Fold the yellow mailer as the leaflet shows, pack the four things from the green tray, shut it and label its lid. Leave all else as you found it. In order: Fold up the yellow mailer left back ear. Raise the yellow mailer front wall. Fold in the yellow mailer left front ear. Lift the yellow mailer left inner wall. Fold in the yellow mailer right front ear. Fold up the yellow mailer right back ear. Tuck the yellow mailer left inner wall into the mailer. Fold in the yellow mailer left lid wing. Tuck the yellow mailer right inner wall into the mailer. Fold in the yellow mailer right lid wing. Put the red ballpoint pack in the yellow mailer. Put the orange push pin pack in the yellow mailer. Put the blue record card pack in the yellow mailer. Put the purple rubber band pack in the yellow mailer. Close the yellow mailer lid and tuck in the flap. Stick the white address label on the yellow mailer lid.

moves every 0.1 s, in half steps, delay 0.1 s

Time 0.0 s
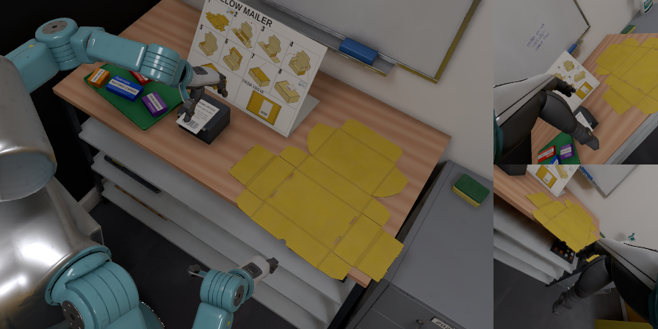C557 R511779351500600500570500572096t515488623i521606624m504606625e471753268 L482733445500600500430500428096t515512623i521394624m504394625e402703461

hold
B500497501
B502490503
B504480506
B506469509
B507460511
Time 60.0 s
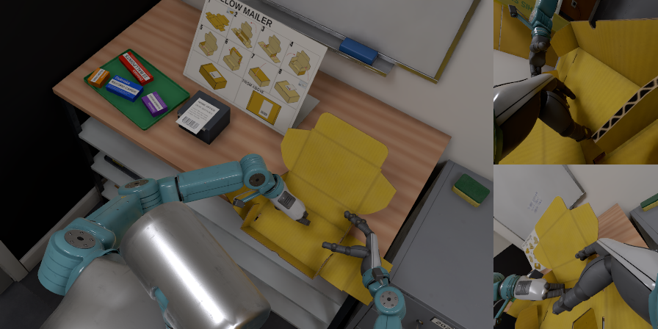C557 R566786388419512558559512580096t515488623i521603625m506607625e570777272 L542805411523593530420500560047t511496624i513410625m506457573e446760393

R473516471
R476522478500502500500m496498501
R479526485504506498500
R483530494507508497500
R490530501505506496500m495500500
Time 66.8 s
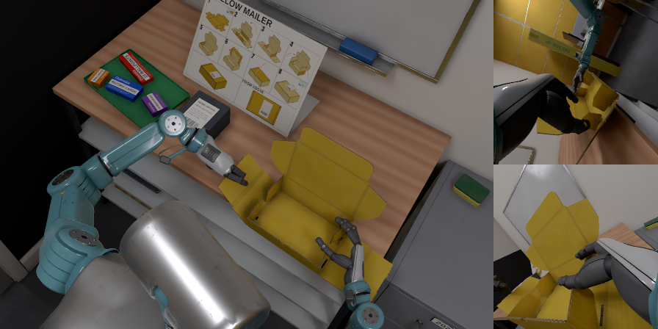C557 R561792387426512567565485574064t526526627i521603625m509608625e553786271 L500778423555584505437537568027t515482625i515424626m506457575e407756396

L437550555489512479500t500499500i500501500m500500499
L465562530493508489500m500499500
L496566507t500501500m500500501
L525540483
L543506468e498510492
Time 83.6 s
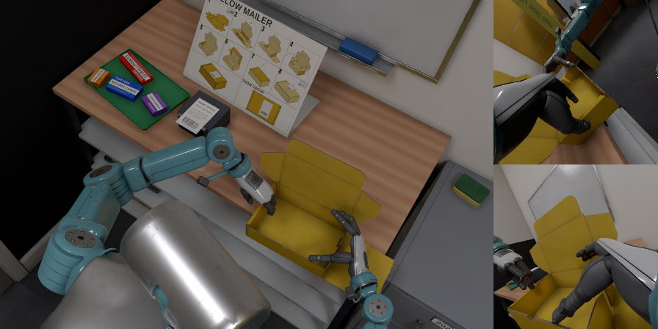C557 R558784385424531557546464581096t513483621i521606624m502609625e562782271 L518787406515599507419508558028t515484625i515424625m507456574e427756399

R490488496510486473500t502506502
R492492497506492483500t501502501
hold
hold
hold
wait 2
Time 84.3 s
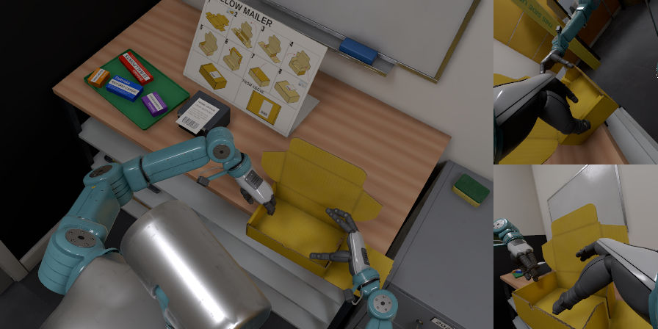C557 R556782385425538554536454582096t515488623i521606624m504607625e563781272 L518787406515599507419508558028t515484625i515424625m507456574e427756399

hold
R499500497 L499500497
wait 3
Rm500498500
Ri498500500m500485500
Ri496500500m501453485
Ri495500500m502446465
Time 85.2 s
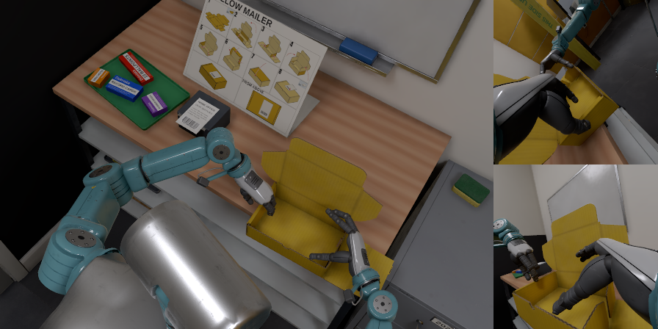C557 R556782384425538554536454582096t515488623i521606624m504602625e563781271 L518787406515599507419508558028t515484625i515424625m507456574e427756399

Rm502460454
Rm502483466
hold
hold
Rm500500498
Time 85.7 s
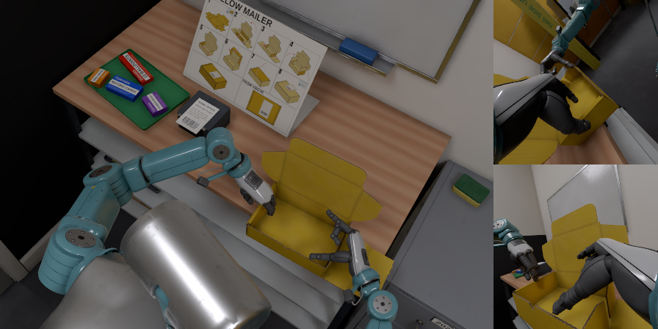C557 R556782384425538554536455582070t515488623i516604624m506544576e563781271 L518787406515599507419508558028t515484625i515424625m507456574e427756399

R498500503500496493500t500505501i499493501 L499498506498498499500
R494500510499490478500t500511501i499488501 L494494517496494495500
R492498516501484468500t500512501i500489500 L490494524495492492500
R492498516501484465500t500513500i500493499 L489494526496490491500
R490498515501484465500t500512500i500493499 L490492527495490492500
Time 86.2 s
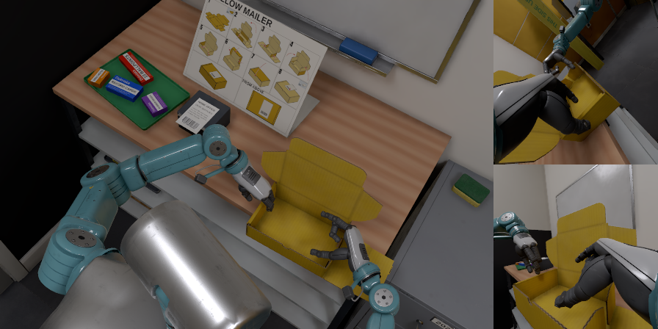C557 R555782386427548549523450583054t515498624i515591626m506544574e566779275 L517786409517598505417512555028t515484625i515424625m507456574e425756399

R490498515501484465500t500512500i500489500 L491492525495492492500
R490498515501484465500t500512500i500488500 L490492527495492492500
R489498517500484467500t500511500i500488500 L489492526497492493500
R489498517500484467500t500509500i500495500e526474530 L490492524497490493500
R489498514501484465500t500502500i500496500 L490494524495490492500
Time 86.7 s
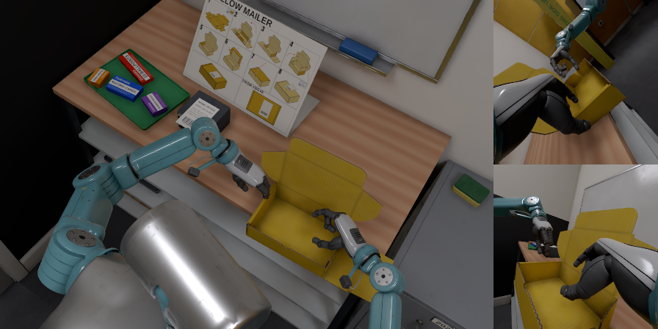C557 R553783390440570539494447584028t515516624i515576626m506544574e572773282 L514783416524597503414520547028t515484625i515424625m507456574e421756399

R489500514501484465500t500502500 L489494526495490492500
R488498516501484465500i500495499 L490492527496492491500
R488498516500484467500t501509498i501489498m500500498 L491492525496492491500
R489500514500482467500t500501500i500501500m500500501 L490494524495490492500
R489500514501482465500i500504501m500500501 L490494524495490492500
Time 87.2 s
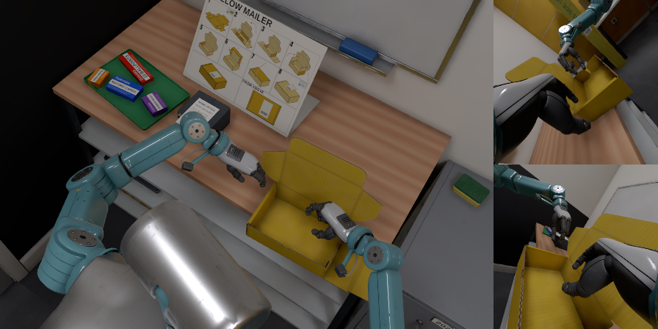C557 R551783394460586532465454581018t515522624i516568625m506544574e577767291 L512781423532595502412529539028t515484625i515424625m507456574e418756398

R488500516501484465500 L490492527497492493500
R488504516501484465500 L491492525497492493500
R493510515500484467500 L490492524495492492500
R496520514500484467500 L490494524495492492500
R500534514502484466500 L490494524495490492500
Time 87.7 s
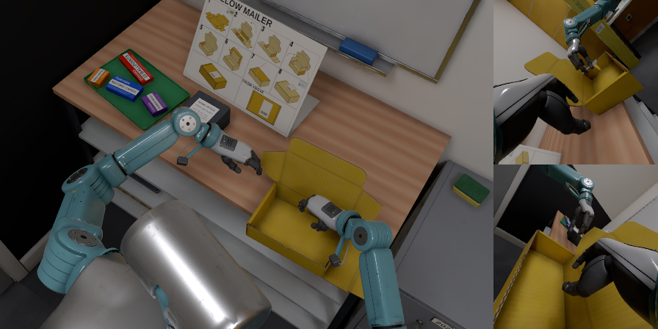C557 R549785398485595528439469573021t515522624i516572626m506544574e578761299 L509779429538593501412536530028t515484625i515424625m507456574e415756398

R505544515502484466500 L490494524495490492500
R505546515501484465500 L491492525496490491500
R506548513500484467500 L493492526497492493500
R506548513501484468500 L497494527498494496500
R504548509501488475500 L506496528498496496500
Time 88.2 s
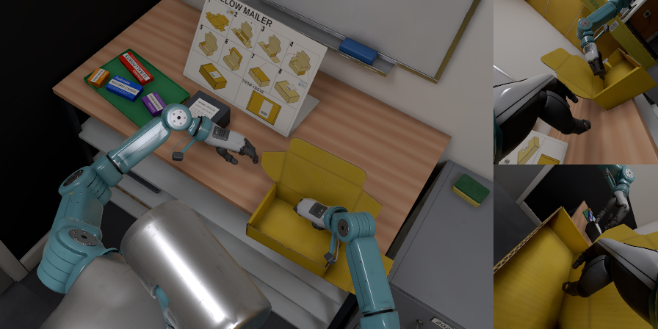C557 R551796402511595528422491562021t515522624i516572626m506544574e576759306 L507777436544590501412543521028t515484625i515424625m507456574e414757397

R501550503 L514498527
R497546498 L518500528
R496534495 L522500528
R497530493 L517502525
Ri500501500
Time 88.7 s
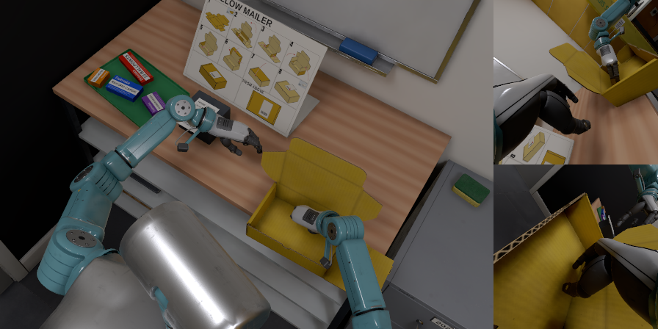C557 R551805403521593531419499558022t514520624i515571625m506544574e573761307 L511776443546589500413545519028t515484625i515424625m507456574e422755400

R500528493
Rt503502500
Rt504503500i501502500
Rt505503500
hold
Rt504504500i501498500 L501502506
